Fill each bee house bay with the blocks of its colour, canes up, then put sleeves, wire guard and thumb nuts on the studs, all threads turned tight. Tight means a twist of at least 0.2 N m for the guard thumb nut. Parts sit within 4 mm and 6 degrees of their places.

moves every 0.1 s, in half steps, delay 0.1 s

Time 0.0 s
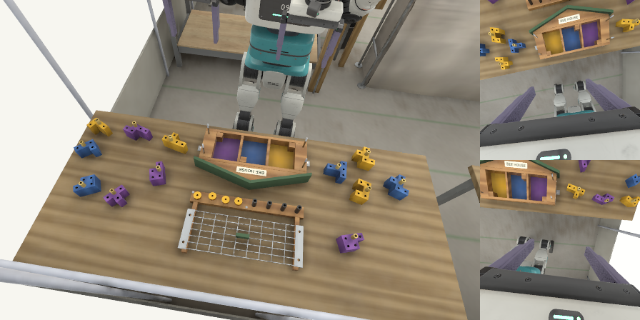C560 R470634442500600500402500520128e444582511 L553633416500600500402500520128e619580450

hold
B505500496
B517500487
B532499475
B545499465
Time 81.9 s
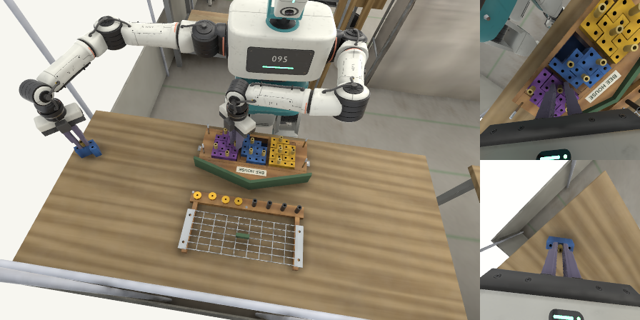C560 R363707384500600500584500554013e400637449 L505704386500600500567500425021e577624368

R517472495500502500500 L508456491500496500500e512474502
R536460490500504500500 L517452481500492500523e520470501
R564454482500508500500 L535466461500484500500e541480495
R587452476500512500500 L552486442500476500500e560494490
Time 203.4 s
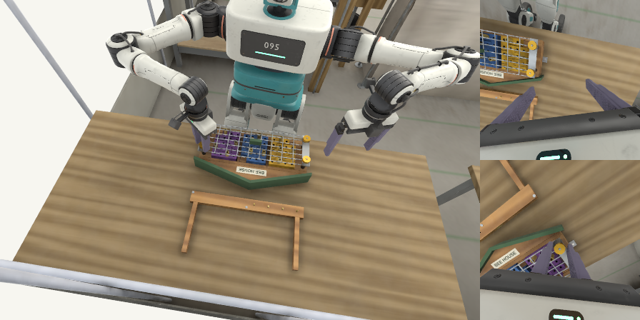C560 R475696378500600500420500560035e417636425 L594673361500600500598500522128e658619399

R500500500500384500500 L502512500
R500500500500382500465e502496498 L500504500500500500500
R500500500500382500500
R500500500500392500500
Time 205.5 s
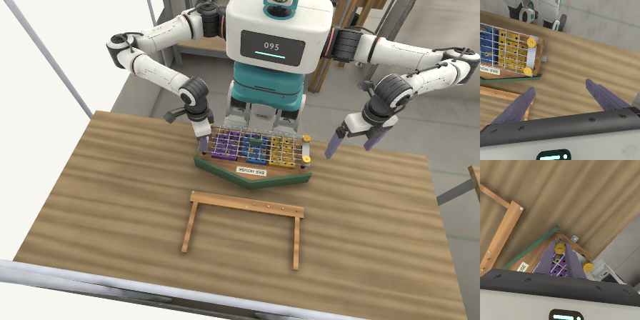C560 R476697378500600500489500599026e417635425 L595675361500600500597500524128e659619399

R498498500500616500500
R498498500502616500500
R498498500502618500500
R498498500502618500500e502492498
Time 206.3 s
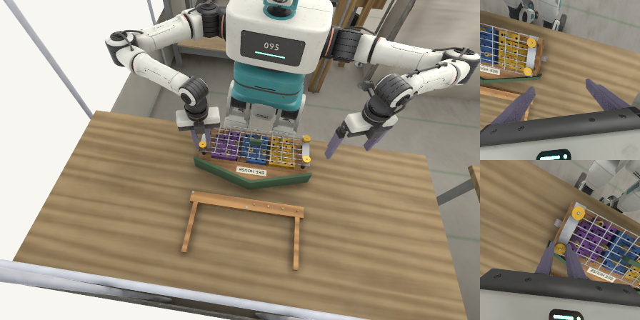C560 R476696378501600500600499493026e417634425 L595675361500600500597500524128e658620399

R498498500500618502500
R500498502502620500500e502490498
R500498500502620500500
R500498500500618500500
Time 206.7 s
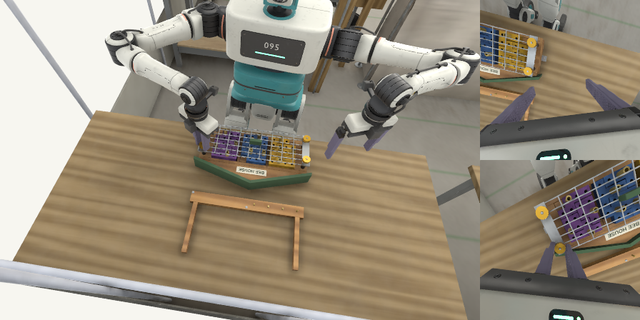C560 R476696378500600500567500426027e417633425 L595675361500600500597500524128e658620399

R500500500500618500500
R500500500500618500500
R500500500502610500500
R500500500502570500500e500492500
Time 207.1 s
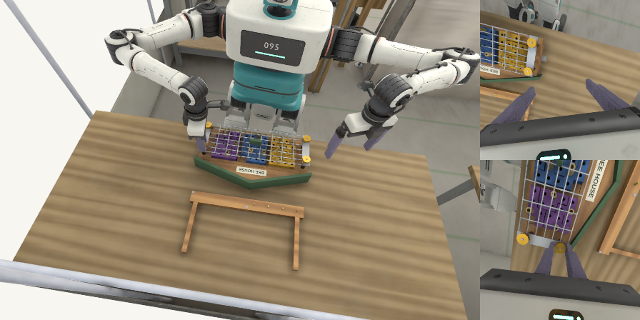C560 R475696378500600500477500403026e417633425 L595675361500600500597500524128e658620399

R500500500500526500500
hold
hold
R500500500500502500511
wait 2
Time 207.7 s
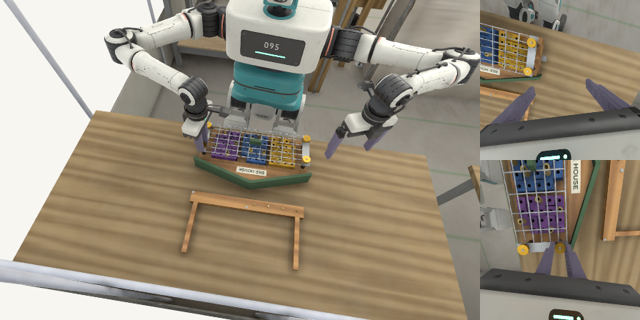C560 R475696378500600500467500406026e417632426 L595675361500600500597500524128e659620399

hold
hold
hold
R500498500
R500490500
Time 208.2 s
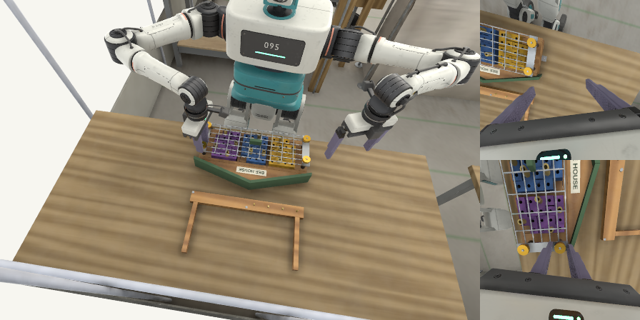C560 R475696378500600500466500406037e417632426 L595675361500600500597500524128e659619399

R500478500
R492458501500494500500
R479442503500488500540
R454432507500476500540
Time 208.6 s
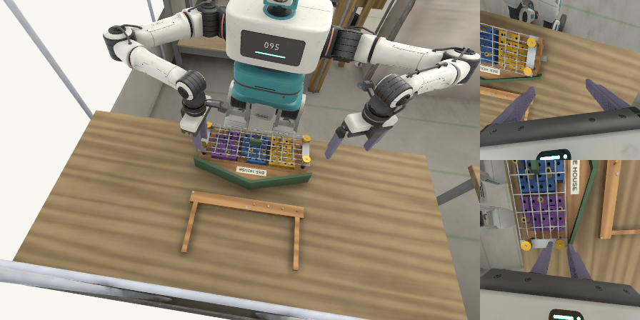C560 R473688379500600500470500405037e416628427 L595675361500600500597500524128e659619399

R430430509500462500540
R409436512500450500540
R404446515500446500540
R423468512500456502540
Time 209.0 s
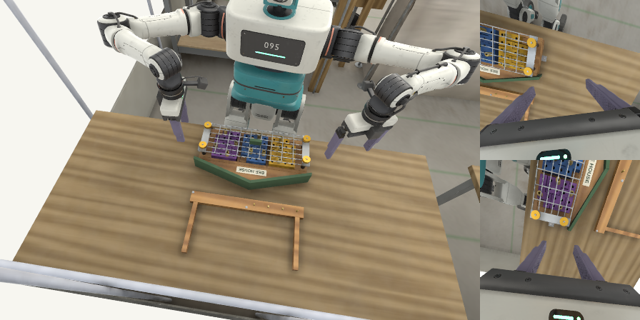C560 R455674381501600500504500400087e410626438 L595675361500600500597500524128e659620399

R448492508500470502540
R473510504502484502521
R490518500
R498514500
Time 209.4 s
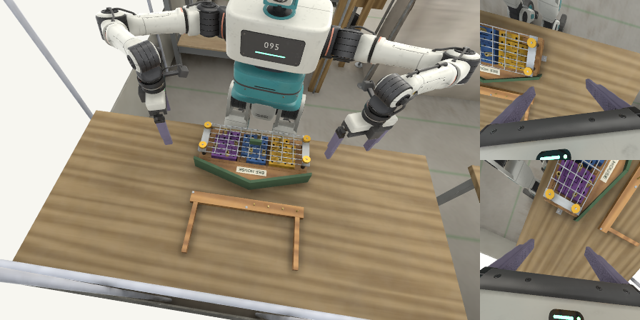C560 R448674382500600500518500402128e408627442 L595675361500600500597500524128e659620399

R502506500500500500500
hold
hold
hold
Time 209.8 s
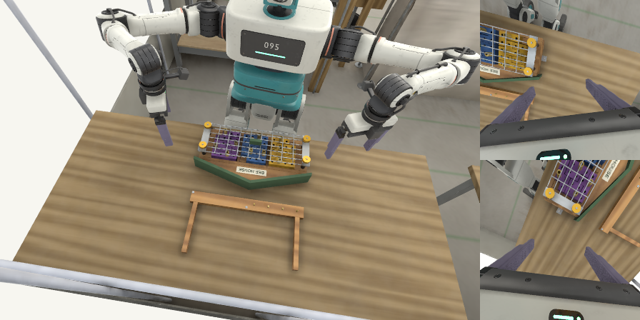C560 R448675382500600500518500402128e408627442 L595675361500600500597500524128e659619399

hold
hold
hold
hold
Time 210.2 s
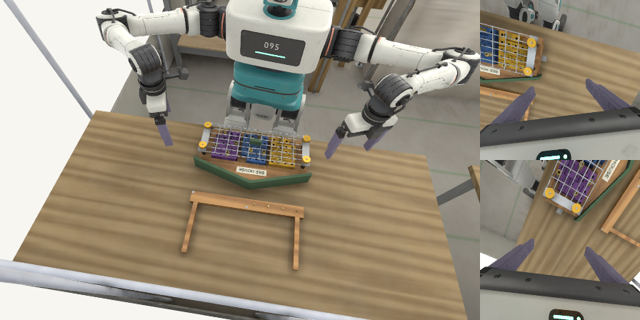C560 R448675382500600500518500402128e408627442 L595675361500600500597500524128e659619399

hold
hold
hold
hold
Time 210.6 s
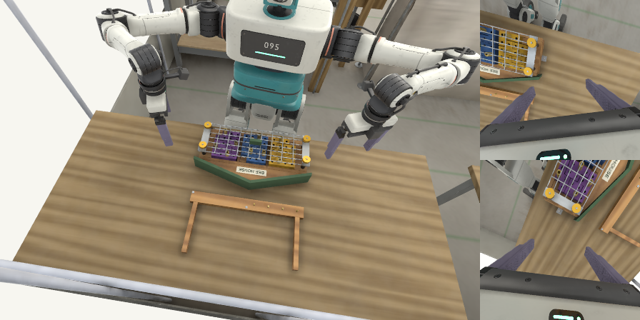C560 R448675382500600500518500402128e408627442 L595675361500600500597500524128e659619399

done
